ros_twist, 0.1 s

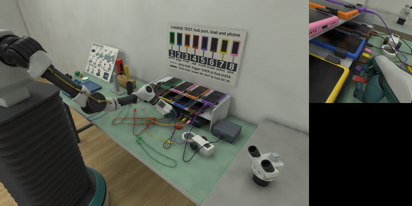R 457 -631 769, 39 -16 -91, -31 -95 3, 4, tips 18 33 107, 20 59 109, 6 45 63, -10 43 56, -22 42 51. Base. Camera -433 -944 1442, 77 36 -52, 41 -91 -4

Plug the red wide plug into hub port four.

twist: {linear: {x: 0.000, y: 0.000, z: 0.000}, angular: {x: 0.00, y: 0.00, z: 0.00}}
gripper: {position: 0.000}
thumb: {thumb_x: -0.003, thumb_y: 0.020, thumb_z: -0.021}
index: {index_x: 0.005, index_y: -0.011, index_z: -0.020}
middle: {middle_x: 0.000, middle_y: 0.000, middle_z: 0.000}
ring: {ring_x: 0.000, ring_y: 0.000, ring_z: 0.000}
little: {little_x: 0.000, little_y: 0.000, little_z: 0.000}
cmd_vel: {linear: {x: 0.000, y: 0.000}, angular: {z: 0.00}}
